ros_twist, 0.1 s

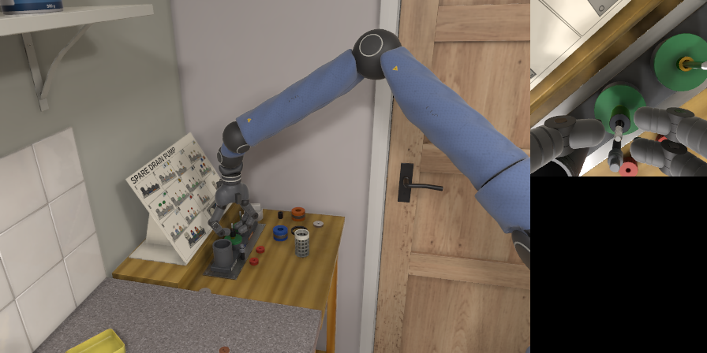R 663 -841 74, 4 2 -100, -92 -40 -4, 23, tips 0 -24 159, 15 22 160, -15 22 160. Base. Camera 701 365 795, -11 -91 -40, -99 14 -4

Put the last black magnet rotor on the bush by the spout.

twist: {linear: {x: -0.033, y: -0.026, z: 0.155}, angular: {x: 0.01, y: 0.02, z: -0.27}}
gripper: {position: 0.023}
thumb: {thumb_x: 0.000, thumb_y: 0.000, thumb_z: 0.000}
index: {index_x: 0.000, index_y: 0.000, index_z: 0.000}
middle: {middle_x: 0.000, middle_y: 0.000, middle_z: 0.000}
cmd_vel: {linear: {x: 0.000, y: 0.000}, angular: {z: 0.00}}
